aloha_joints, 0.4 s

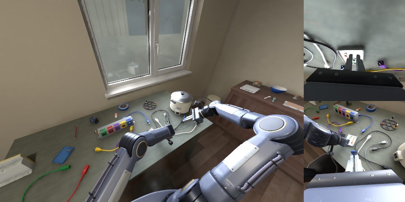R joints 76 31 46 86 8 62 -99, 457 -430 213, 40 58 -71, 82 -57 0, 4. L joints -48 90 6 49 119 -61 -77, 526 -230 31, 51 19 -84, -35 94 0, 11. Torso joints 523. Base. Camera 55 -32 772, 76 -26 -60, -33 -94 0
[-0.829, 1.570, 0.106, 0.847, 2.075, -1.068, -1.340, 0.10, 1.331, 0.540, 0.798, 1.503, 0.145, 1.085, -1.735, 0.03, 0.523, 0.000, 0.000, 0.000]

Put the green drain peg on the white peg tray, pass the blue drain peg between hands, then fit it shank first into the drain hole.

[-0.825, 1.596, 0.105, 0.832, 2.068, -1.058, -1.335, 0.23, 1.331, 0.541, 0.798, 1.503, 0.145, 1.085, -1.735, 0.00, 0.523, 0.000, 0.000, 0.000]
